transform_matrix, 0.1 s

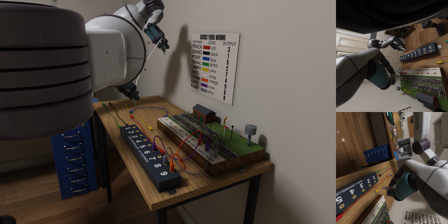R 653 -26 222, 57 25 -78, -41 91 0, 0, tips 24 44 153, 27 70 155, 9 56 78. L 847 118 395, 38 -49 -79, 80 60 1, 0, tips 19 -44 152, 27 -69 155, 9 -55 78. Base. Camera 417 -832 445, 41 85 -33, 90 -43 1
right matrix: -0.714 -0.409 0.567 0.653 -0.321 0.912 0.255 -0.026 -0.622 0.000 -0.783 0.222; gripper: 0.000; thumb: 0.024 0.044 0.153; index: 0.027 0.070 0.155; middle: 0.009 0.056 0.078
left matrix: -0.463 0.803 0.375 0.847 0.638 0.596 -0.488 0.118 -0.615 0.014 -0.788 0.395; gripper: 0.000; thumb: 0.019 -0.044 0.152; index: 0.027 -0.069 0.155; middle: 0.009 -0.055 0.078
base: 0.000 0.000 0.000

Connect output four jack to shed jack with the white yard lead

right matrix: -0.713 -0.369 0.596 0.657 -0.284 0.929 0.236 -0.040 -0.641 -0.001 -0.768 0.205; thumb: 0.027 0.064 0.146; index: 0.029 0.049 0.147; middle: 0.009 0.055 0.079
left matrix: -0.456 0.818 0.350 0.847 0.643 0.575 -0.507 0.064 -0.616 -0.006 -0.788 0.396; thumb: 0.024 -0.064 0.145; index: 0.029 -0.048 0.146
